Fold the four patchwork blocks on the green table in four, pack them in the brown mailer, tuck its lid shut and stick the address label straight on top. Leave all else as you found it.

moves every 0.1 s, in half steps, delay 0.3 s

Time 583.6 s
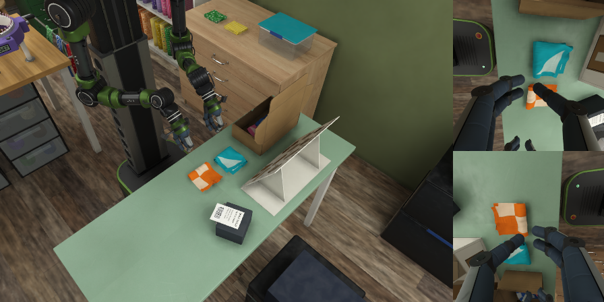C551 R468768474516598492431517571012t500485645i512513646m488514647e368734520 L497768503509598484569482429013t500515645i512486647m488486647e453733605

hold
hold
hold
hold
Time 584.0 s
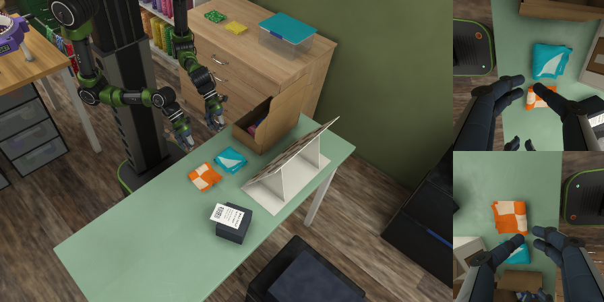C551 R469768475516598491431517571012t500485645i512513646m488514647e368733521 L498768504509598484569482429013t500515645i512486647m488486647e454733605

hold
R518506487 L518506485
R542518471 L538516464500498500500
R566534452 L563532441500496500500
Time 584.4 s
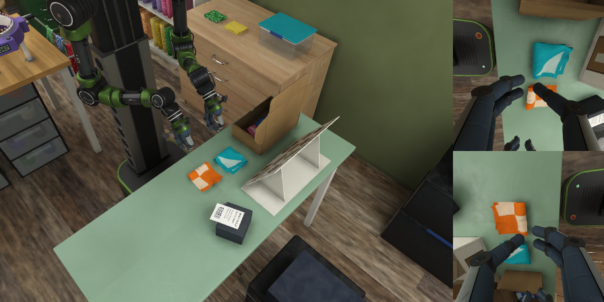C551 R468768475516598491431517571012t500485645i512513646m488514647e368733521 L498768503509598484569482429013t500515645i512486647m488486647e454733605

R583548441499500502500 L578548429501494498500
R584560439 L581560428501492498500
R577566444497500501500 L573568435501492498500
R561574456 L559574448501492498500
